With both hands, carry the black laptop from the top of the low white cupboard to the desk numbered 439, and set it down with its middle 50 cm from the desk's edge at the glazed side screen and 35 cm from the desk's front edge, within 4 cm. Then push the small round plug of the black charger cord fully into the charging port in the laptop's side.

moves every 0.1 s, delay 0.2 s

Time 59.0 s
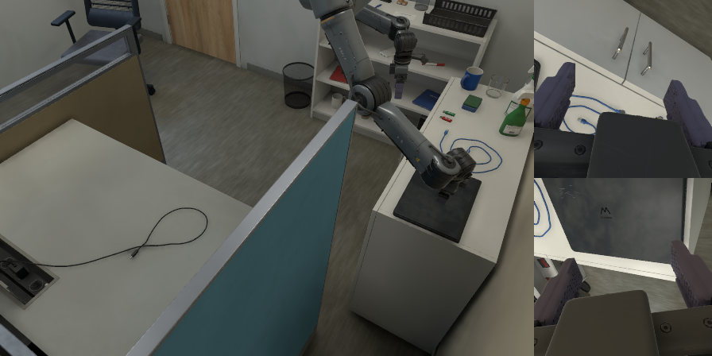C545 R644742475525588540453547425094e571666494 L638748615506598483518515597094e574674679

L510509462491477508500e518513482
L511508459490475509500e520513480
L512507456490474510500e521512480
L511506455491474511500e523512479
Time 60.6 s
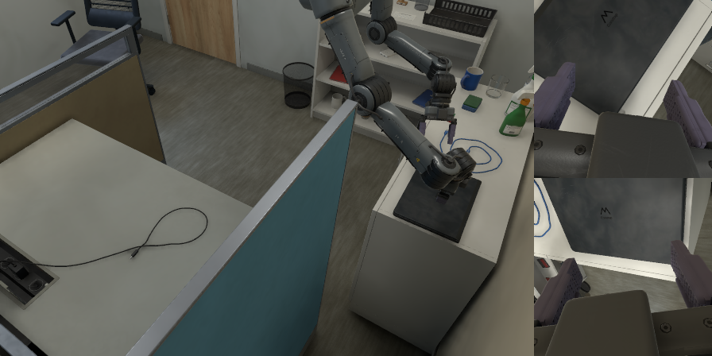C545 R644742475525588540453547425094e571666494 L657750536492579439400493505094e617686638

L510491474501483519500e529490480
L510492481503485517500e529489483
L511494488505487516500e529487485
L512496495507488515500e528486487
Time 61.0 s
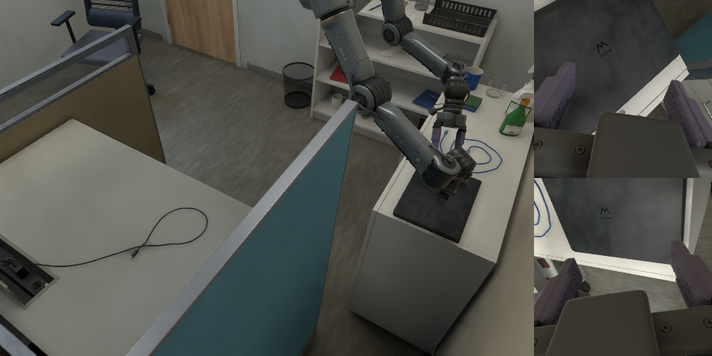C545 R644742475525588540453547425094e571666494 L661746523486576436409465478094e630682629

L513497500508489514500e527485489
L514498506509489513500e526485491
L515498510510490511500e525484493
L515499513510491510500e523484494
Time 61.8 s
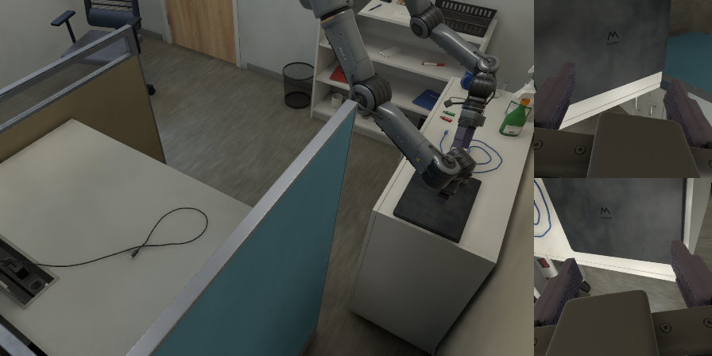C545 R644742475525588540453547425094e571666494 L674744528476584451439448440094e651669622

L512498513507494504500e511490498
L509498510506496503500e509491498
L506499507504497502500
L504499505502498501500
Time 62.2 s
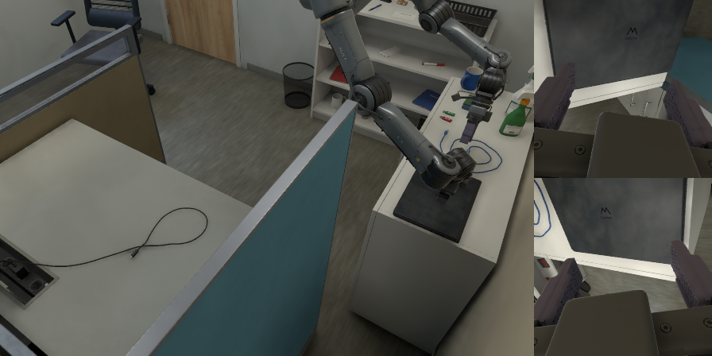C545 R644742475525588540453547425094e571666494 L679742534475587458450451429094e656664621

hold
hold
hold
L500501500
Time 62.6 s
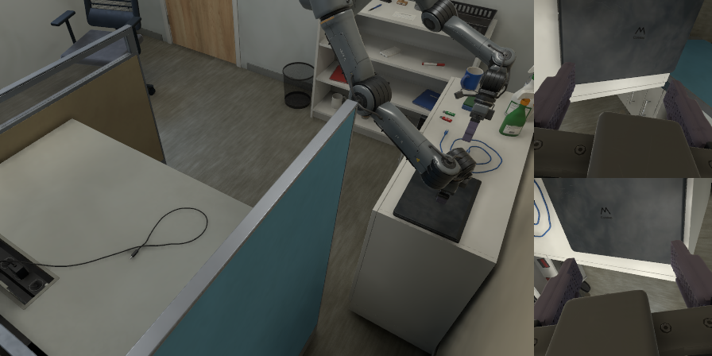C545 R643742475525588540453547425094e571666494 L681742535475588460452453426094e657664622

R500504500e500504500 L500504500e501503499
R500511500e500511500 L500510500e501510499
R500518500e500518500 L500518500e501517500
R500523501e500521500 L500523500e500520499
R500526500e500521500 L500526500e499521498
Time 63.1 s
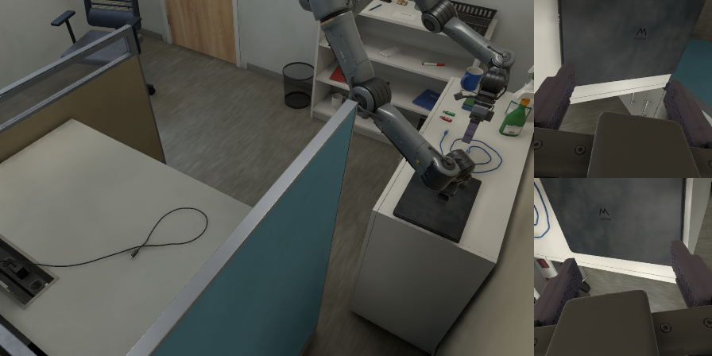C545 R644745475525588540453547425094e571670494 L681745535475588460452453426094e657668621

R500523499e500520500 L500523500e499520499
R500520500e500520500 L500520500e500520500
R500519500e500520500 L500518500e500520500
R500519500e500520500 L500519500e500520500
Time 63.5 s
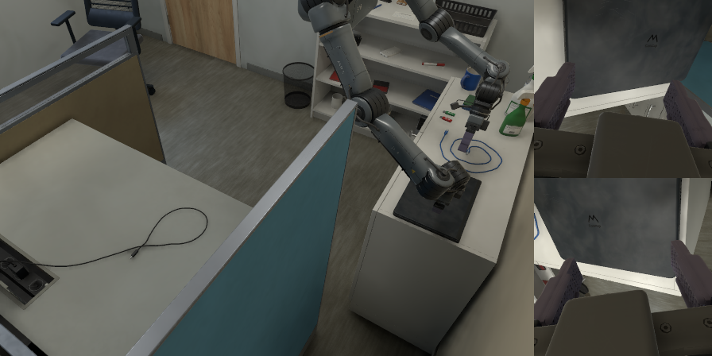C545 R643756475525588540453547425094e571679494 L681756535474588460452453426094e657677621

R500520500e500520500 L500521500e500520499
R500520500e500520500 L500521500e500520499
R500519500e500520500 L500518500e500519500
R500518500e500519500 L500518500e501519500
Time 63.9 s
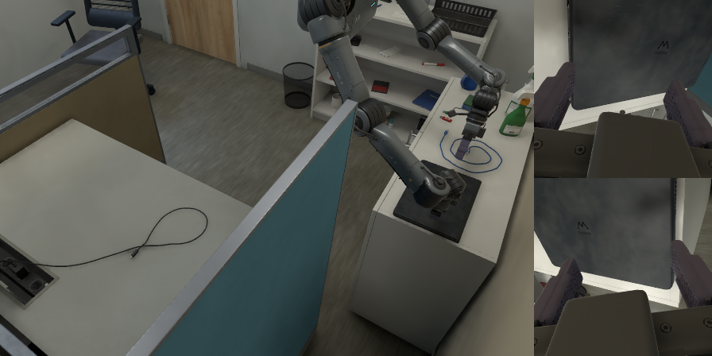C545 R644765475525588540453547425094e571688494 L681765535475588460452453426094e657686621

R500517500e500520500 L500517500e501519501
R500513500e500519500 L500512500e501519502
Re500511500 L500506500e500511501
hold
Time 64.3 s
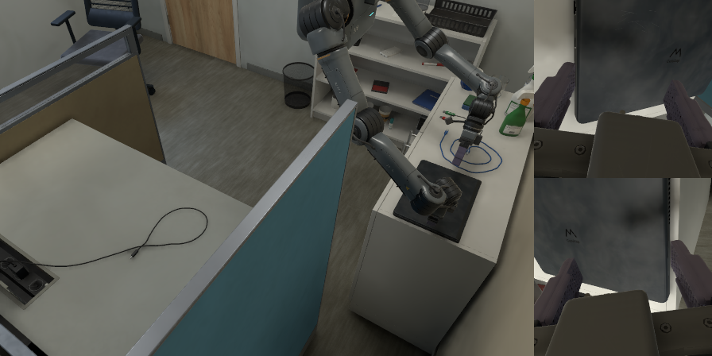C545 R643773475525588540453547425094e571696494 L681773535475588460452453426094e657694621

hold
hold
hold
R498505502 L500505501
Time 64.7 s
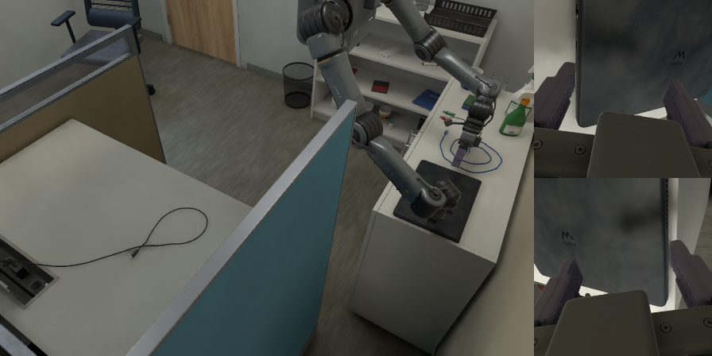C545 R644773475525588540453547425094e571697494 L681773535475588460452453426094e657695621

R497511504500501500500 L499511501501500500500
R496517506 L498516500
R498519505500501500500 L498518498
R500518504 L498518497
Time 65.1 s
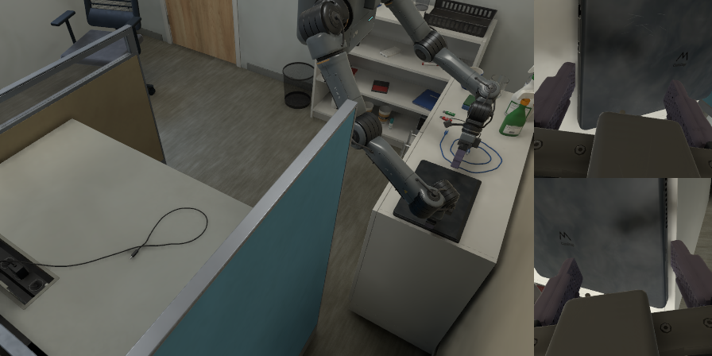C545 R643777476525588540452547426094e570699495 L680777535474588461452453426094e657695620

R501516503 L498516498
R501513502 L498513498
R501509501 L499509499
R501505500499500500500 L500504499
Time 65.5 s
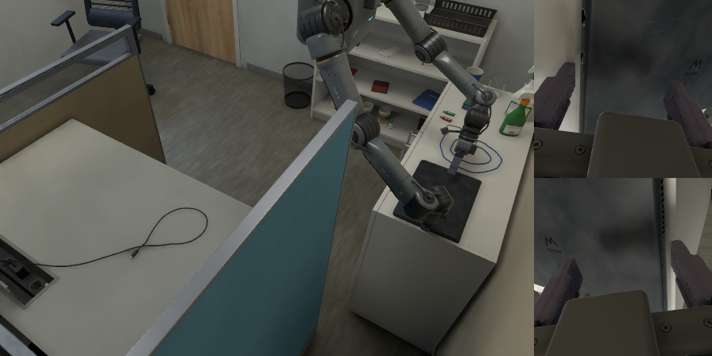C545 R643784478526588540452547426094e570699496 L679784535474588461452453426094e656694615

hold
hold
hold
R500500501 L500500499
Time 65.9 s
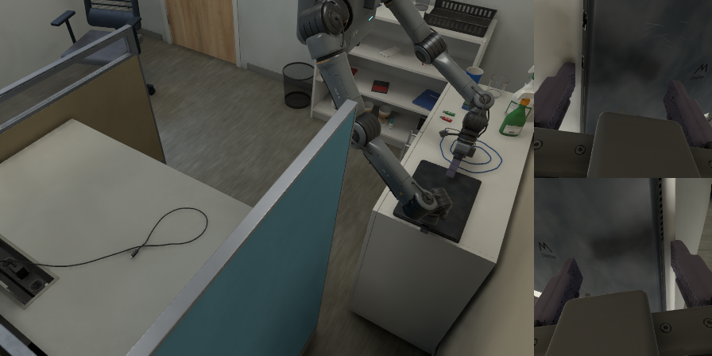C545 R643786478526588539452547426094e570699496 L679786534475589461452453426094e655693614

R501500503 L499500498
R503500505 L497499495
R504500505 L496500494
R504500505 L496500494
R505500508 L495500493499500501500
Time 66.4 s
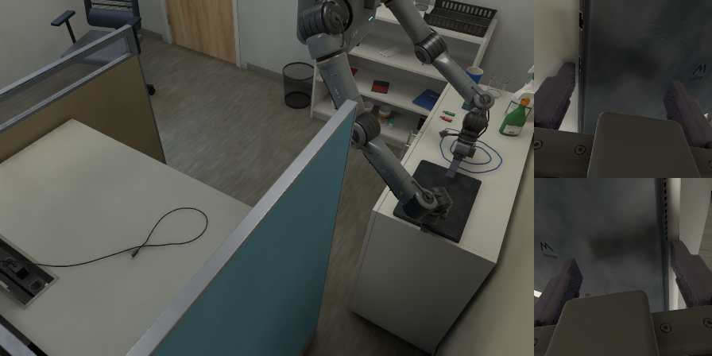C545 R644786479525589539452547426094e570699497 L679786533475589461452454426094e655693613

R507499510 L493500491
R508499512 L491500489
R509499514 L490500487
R510498515 L489499486
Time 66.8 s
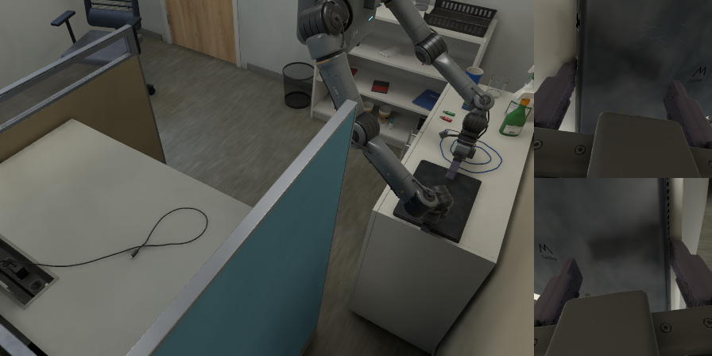C545 R644786479524590537451544425094e570700498 L679786533476590463452456424094e655693612

R510497516 L489498485
R511495516 L488495484
R511491516 L488490484
R512486516 L488484483
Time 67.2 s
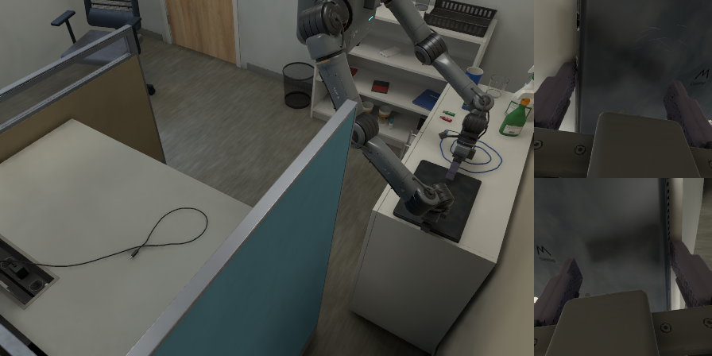C545 R644786480523591535450542424094e570701499 L679786533477591466451459423094e655693612

R514483514 L490478480
R516480513 L492474478
R516479513 L493473478
R516482514 L492476478
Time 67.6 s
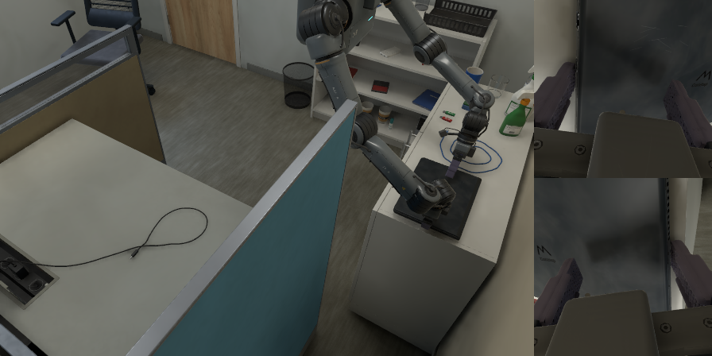C545 R644781480522591535450541424094e570701499 L679782533477591466451460423094e656693615

R515486514 L491480479
R514491514 L490486479
hold
hold
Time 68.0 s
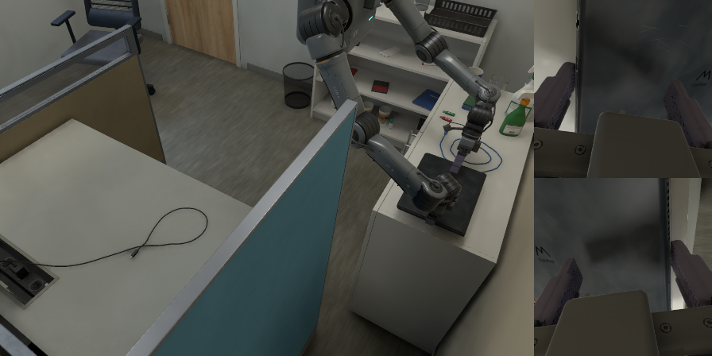C545 R645775479522591534450541424094e571700499 L680776532478592466451460423094e657693615

hold
L488492481 B498502499
B493505496
B486509492
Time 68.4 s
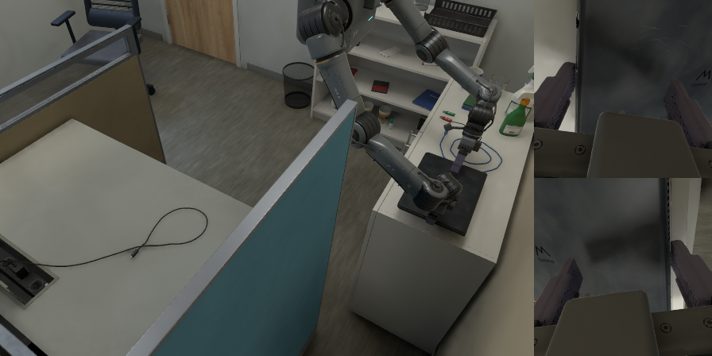C545 R645775479522591534450541424094e571700499 L680776532478592467451460423094e657693615

B478514488
B470519483
B463523480
R512498517 B458527477
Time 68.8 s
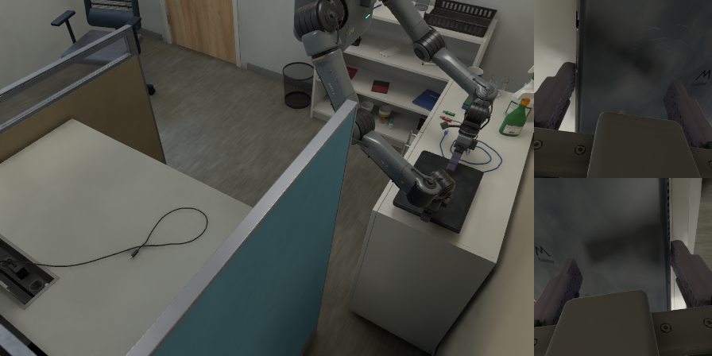C545 R638775484523591534448541425094e563700508 L675775536477591467449460424094e653693622

B453530474
B449533472
B447535470
B445537469
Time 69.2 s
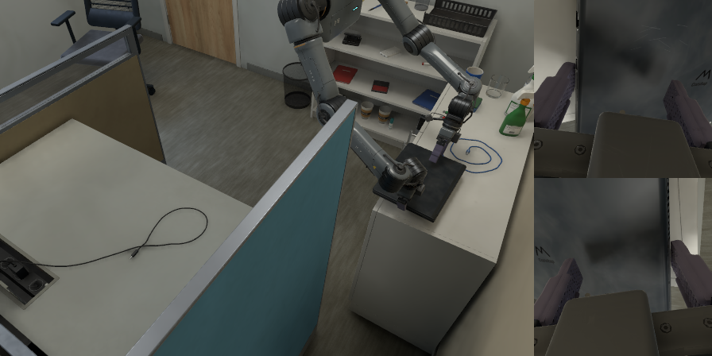C545 R620775500525591532442541429094e546700531 L660775549474591469443460428094e644693636

B443537468
B443537468
B444537469
B446535470
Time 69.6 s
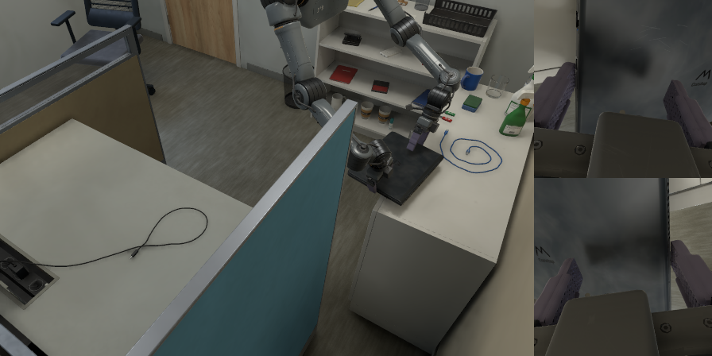C545 R599775522528591529436541435094e527700560 L643775567471592472437460434094e636693656

B449533471
B454531474
L484492483 B459527477
B464523480
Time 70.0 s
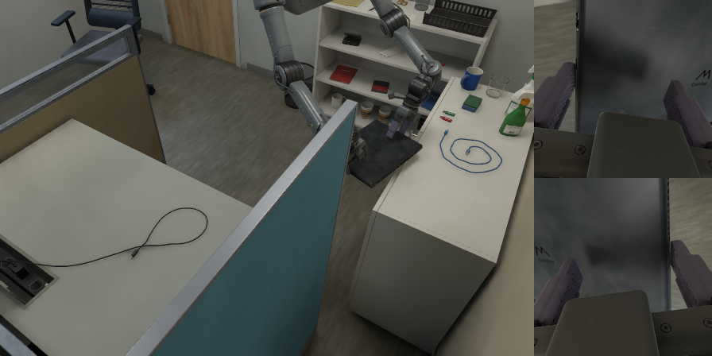C545 R580776545531591527430541441094e513700588 L629776586469592475431460440094e630693674

B469519483
B476515487
B484510491
B492505495
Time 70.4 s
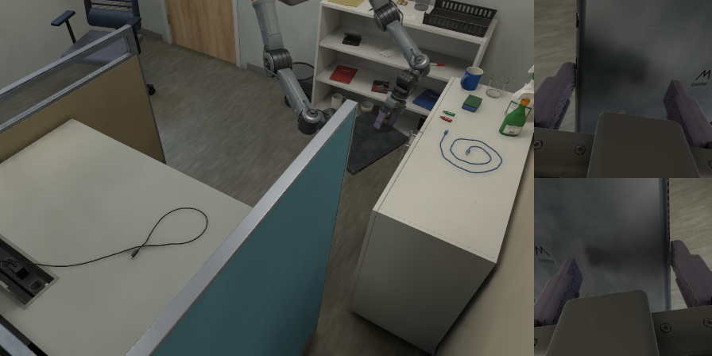C545 R570776561532591525427541445094e506700606 L620776598467592476428460444094e627693685

hold
hold
hold
hold
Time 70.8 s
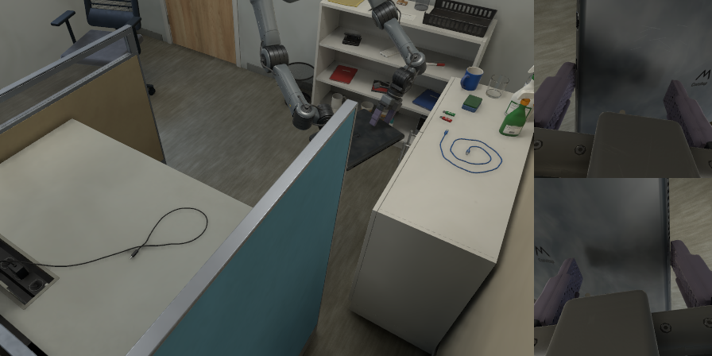C545 R568776563533591524426541446094e505700608 L619775600467592477427460445094e627693686

hold
hold
hold
B501499498
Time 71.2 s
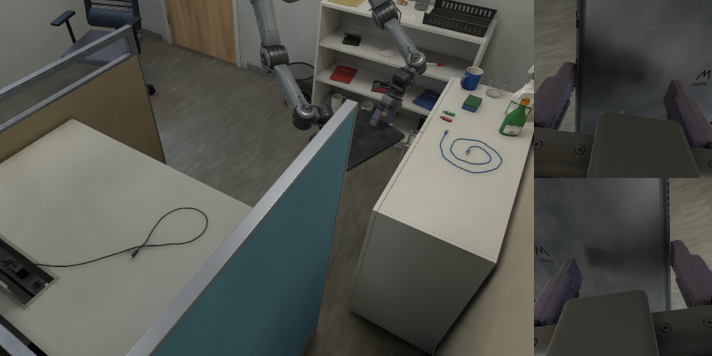C545 R568775563533591524426541446094e505700608 L619775600467592477427460445094e627693686

B504495494
B507489487
B511483480
B514478473
B517473467
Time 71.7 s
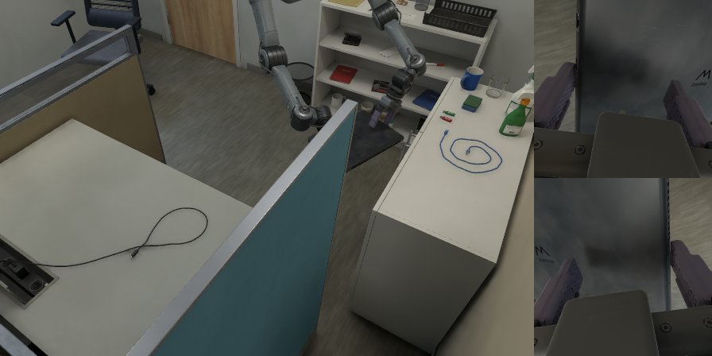C545 R563776559533591523425541448094e500700604 L615775595467592478425460447094e624693678

B521468461
B524463455
B526458450
B528454445
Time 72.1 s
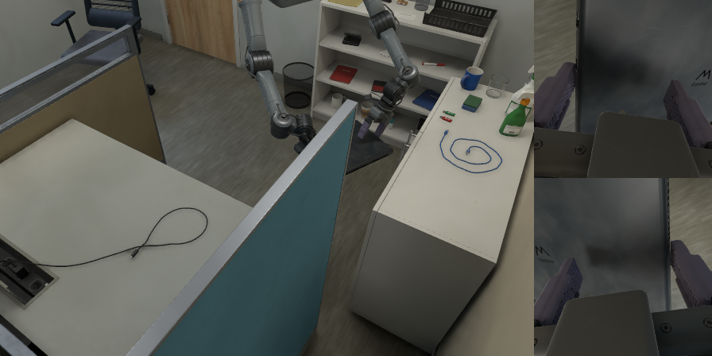C545 R542776543536591520420541457094e482700593 L598776572464592482420460455094e615692652

B530450440
B532447437
B533445434
B534443431
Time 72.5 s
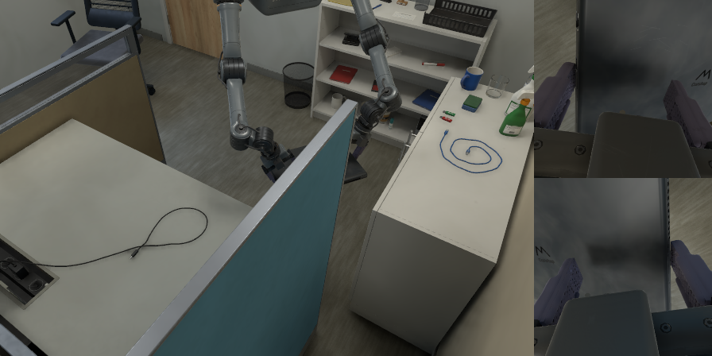C545 R504776520539591513413541471094e453700581 L564775540462592488414460470094e594692614

B535440429
B536439428
B537439427
B537439427
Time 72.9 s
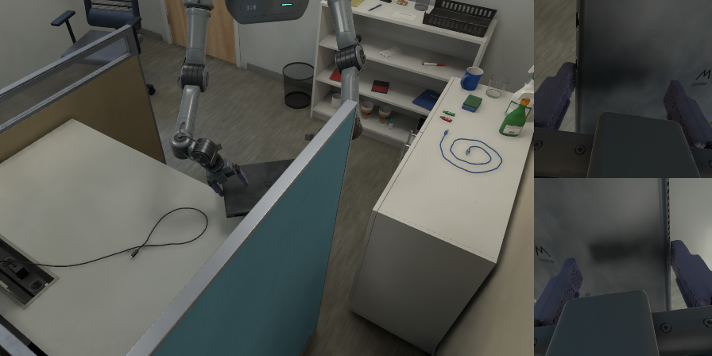C545 R452775503541591504409541490094e416700573 L516775509460592497409460489094e560692575

B536439427
B535440428
B534442431
B534444433
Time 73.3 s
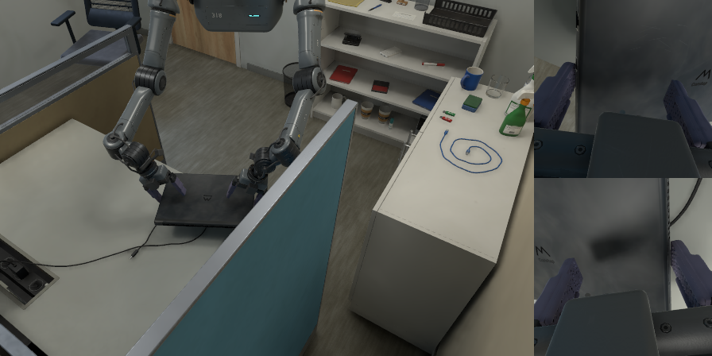C545 R396775497540591495409541511094e376700574 L459775489460591506409460510094e517692543

B533446436
B531450440
B528453444
B526458448
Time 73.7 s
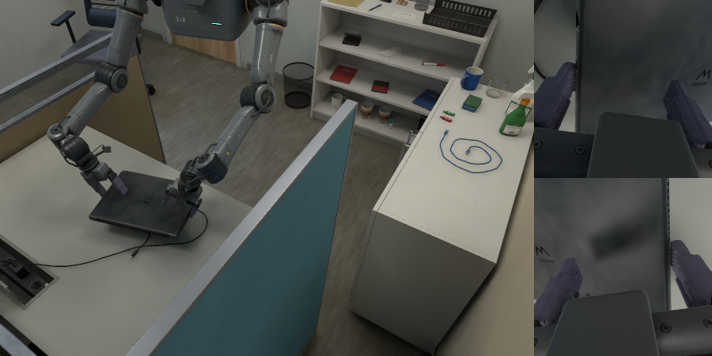C545 R345775502539591487413541529094e342701581 L405775482462591514413460528094e474692523

B524462454
B521467460
B518472466
B515477471
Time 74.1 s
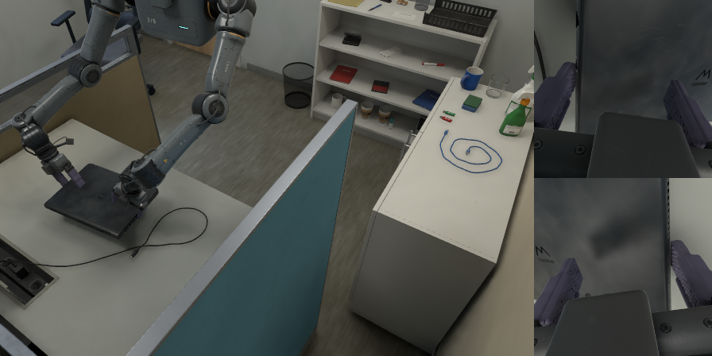C545 R308775514536591481419541542094e319701591 L364775485465591520418460541094e441692515

B512482478
B508488485
B504494492
hold
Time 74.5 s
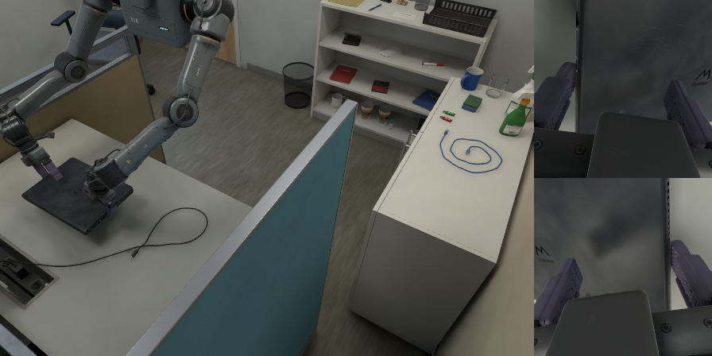C545 R289775522534591478423541548094e308700597 L343775488466591522422460547094e425692513

hold
hold
hold
hold
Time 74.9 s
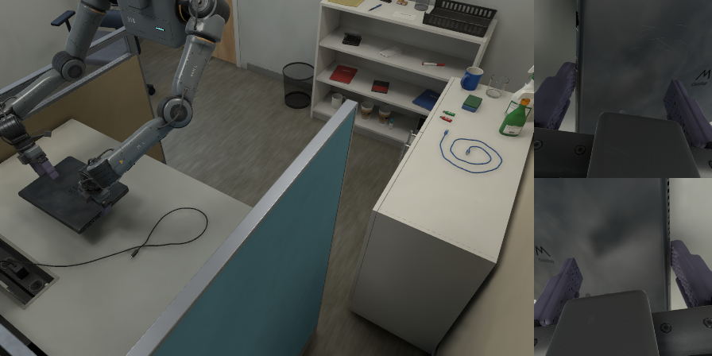C545 R288776523534591478423541549094e307700598 L342776489467592523422460548094e424692512

hold
hold
R515498488 L480494511
R515504488e503506494 L480500511e497510504
R516513488e503515494 L480508511e497519504
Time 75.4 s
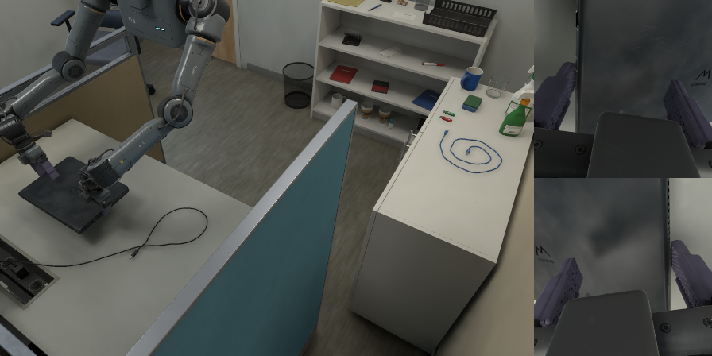C545 R288776523534591478423541549094e307700598 L341776489467592523422460548094e424692513

R517520488e503520494 L481515512e497524505
R516523488e502519494 L481519512e495523505
R515520487e502518494 L480516511e495522505
R515517487e503518494 L479513511e496522504
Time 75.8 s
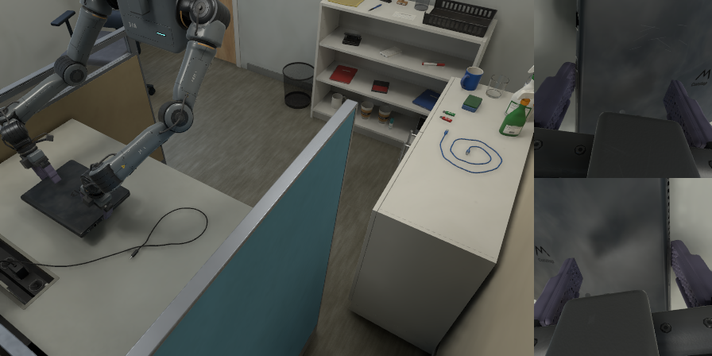C545 R288784523534591478423541549094e307708598 L341783489467592523422460548094e423700513

R515515487e503519494 L479511511e497522504
R515513488e503519494 L480508511e498522503
R516506488e503516494 L480502511e500519503
hold
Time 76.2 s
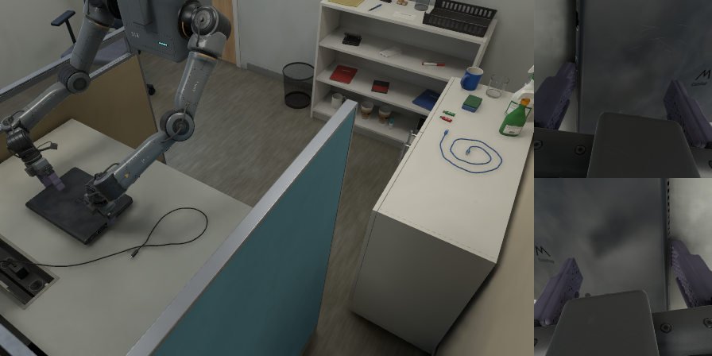C545 R288793523534591478423541549094e307717598 L341793489467592523422460548094e423709513

R515498487
hold
hold
hold
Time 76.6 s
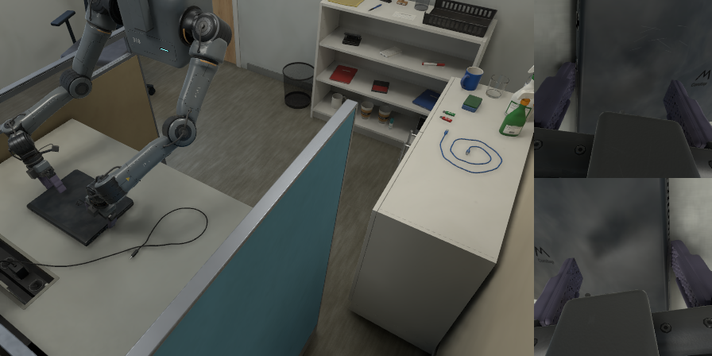C545 R288794523534591478423540550094e307719598 L341794489467592522422460548094e424711512

R503498495495500494500 L492495504503500508500
R492496501494500496500 L502494496501500507500
R483490505492502504500 L509489490495499503500
R479483508492504511485 L515486487488497499500
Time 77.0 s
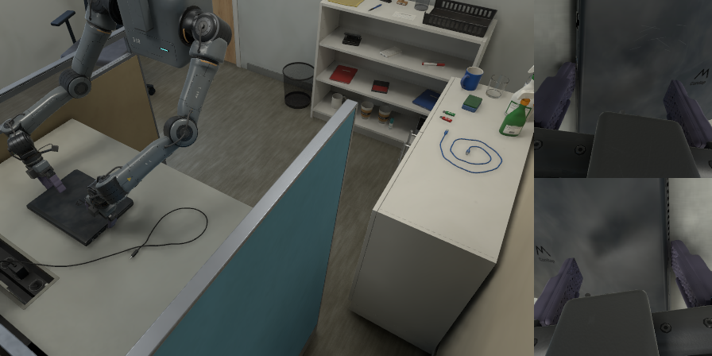C545 R287793523536590476424543548094e306719598 L341793488463590522424457549094e427713513

R482480505493504513500 L519484489485497497500
R481480498494504512462 L522483487485496496491
R478480490495503510500 L529481479487496496500
R479482487496502509460 L538481475489496497483
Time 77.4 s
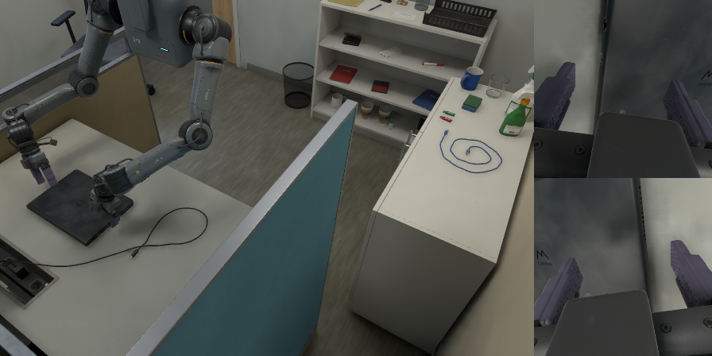C545 R278785525517592465419534549094e310726609 L349786482467594501420471552094e440717513

R481483487496502508460 L543481474490496497500
R481484488496502508460 L544482475490495497476
R480484489496502508460 L541482476490495497500
R481485489497502507460 L538483478491496498496
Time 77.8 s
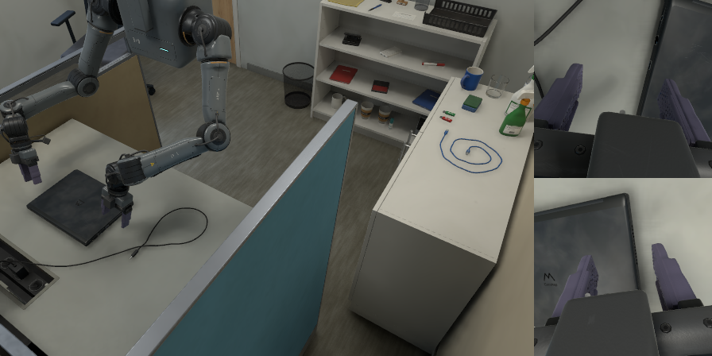C545 R269778519504591459417526549044e309725610 L367777471472594483415484550070e456717512

R485488491497502506471 L532486481493497498500
R489490493498501504500 L524489486494498498500
R494495497499501502500 L512494493
R497498499
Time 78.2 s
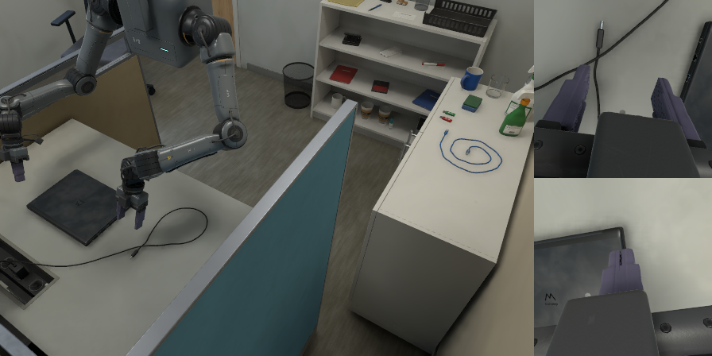C545 R262772515496589455416521550000e307724610 L382771463476593471413492548066e468715511

hold
hold
hold
R500505500e503506500 L500505500e501503498
R500513500e503514500 L500513500e501511498
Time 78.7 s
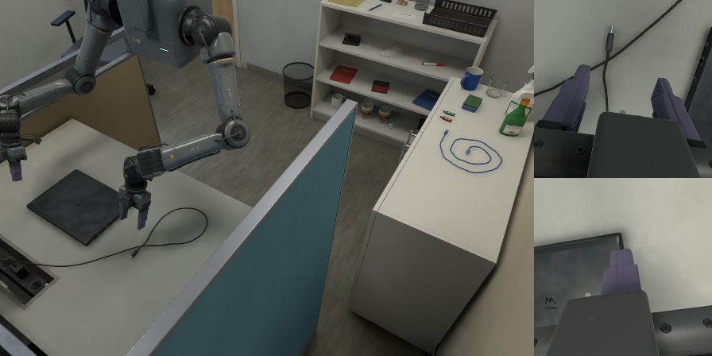C545 R262772515495589455416521551000e306724610 L382770462476592470412492548066e469715511

R501521500e501520501 L501521500e501519500
R501525501e500522502 L500525501e501522501
R500525501e500522502 L500525501e501522501
R500522500e500521501 L500522500e501521501
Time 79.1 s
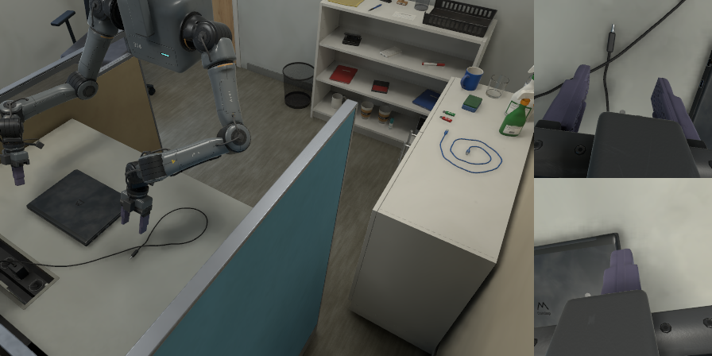C545 R262780515495589455416521551000e307731610 L382779462476592470412492548066e469722511

R500520499e500520500 L500520500e500520500
R500515499e500520499 L499515500e499519499
R499507500e500514498 Le499513498
L500500499
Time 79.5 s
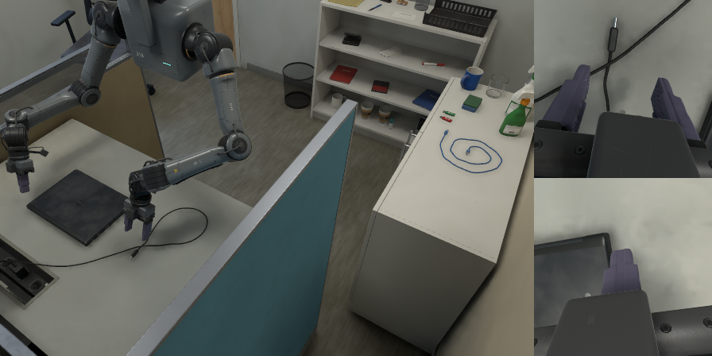C545 R262789515495589455416521551000e307741610 L382788463476592470412492548066e469731511

hold
L500501500
hold
L500501500500500500488
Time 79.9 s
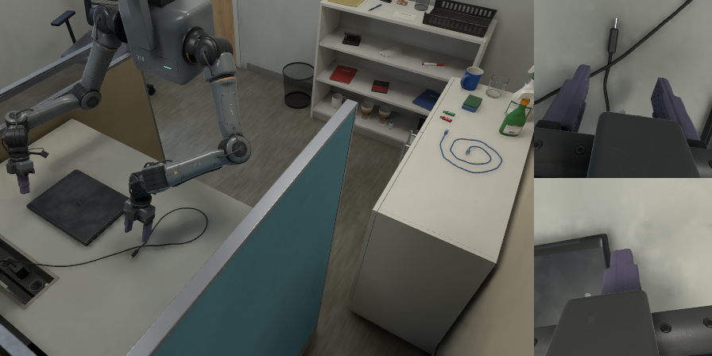C545 R262789515495589455416521551000e307742610 L382788462476592470412492548066e469732510

R501502500501500501500 L499502494501499499500
R502503500501500502500 L497504488502499497469
R502503499501499503500 L495505481502500495500
R502504499502499503500 L494507478503500494460
